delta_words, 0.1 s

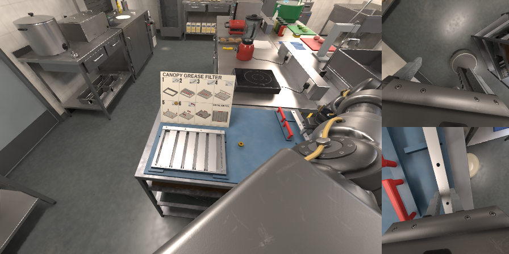R 655 663 552, 2 98 20, 99 0 -11, 23. L -600 374 -51, 0 100 0, 82 0 57, 110. Base. Head -35 48. Camera 700, 0 74 67, 100 0 0

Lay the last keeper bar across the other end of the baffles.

R up 4 tipaway 0 close 23 L right 0 tipaway 0 B500500500
